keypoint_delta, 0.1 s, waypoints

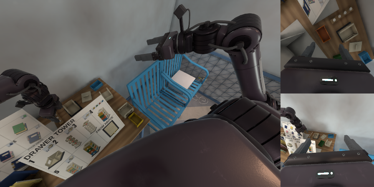R 17 247 380, -84 40 36, 41 2 91, 110. L -467 559 241, -19 98 0, -19 -4 98, 78. Base. Camera 770, 0 83 56, 100 0 0

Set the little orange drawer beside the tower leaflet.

R499500500500500500500500500 L492521503499504489532500498 B500500500
